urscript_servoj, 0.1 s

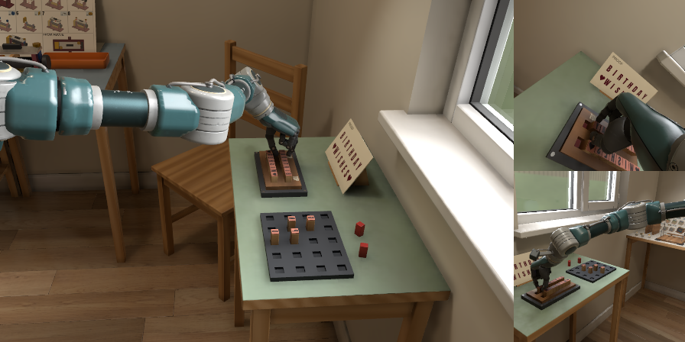R joints 76 22 -91 57 44 -72 88, 732 -160 43, 2 0 -100, 76 -66 1, 10, tips 15 30 124, 15 65 126, 7 45 62, -10 42 56, -22 41 51. Torso joints 668. Base. Camera -125 -894 687, 61 59 -53, 71 -71 3
servoj([1.3265, 0.3767, -1.5901, 0.9972, 0.7597, -1.2573, 1.5391])
rq_move(229)
set_thumb([0.015, 0.030, 0.124])
set_index([0.015, 0.065, 0.126])
set_middle([0.007, 0.045, 0.062])
set_ring([-0.010, 0.042, 0.056])
set_little([-0.022, 0.041, 0.051])
set_torso([0.668])
set_base([0.000, 0.000, 0.0000])

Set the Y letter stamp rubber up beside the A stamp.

servoj([1.3652, 0.3994, -1.6132, 1.0394, 0.7919, -1.2779, 1.5443])
rq_move(222)
set_thumb([0.015, 0.028, 0.124])
set_little([-0.021, 0.041, 0.051])
set_torso([0.670])
set_base([0.000, 0.000, 0.0002])
